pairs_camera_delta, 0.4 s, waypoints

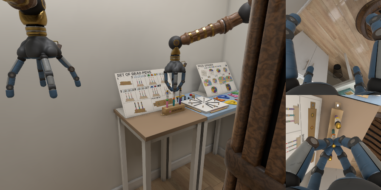R 202 -41 1048, 3 96 28, -6 28 -96, 8, tips 0 -14 179, 15 0 179, 0 14 179, -13 0 179. L -355 -28 604, 3 96 28, 79 -19 59, 195, tips 0 110 179, 110 0 179, 0 -110 179, -110 0 179. Base. Camera 1225, -2 -96 -28

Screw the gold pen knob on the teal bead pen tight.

R: position x=+0 y=+0 z=+1 rotation rx=+1.4 ry=+47.0 rz=+13.8 grip=-8 thumb thumb_x=+0 thumb_y=+3 thumb_z=-1 index index_x=-4 index_y=+0 index_z=-2 middle middle_x=+0 middle_y=-5 middle_z=-3 ring ring_x=+5 ring_y=+0 ring_z=-3 | L: position x=+0 y=+0 z=+0 | base forward=+0 left=+0 turn_left=+0.0
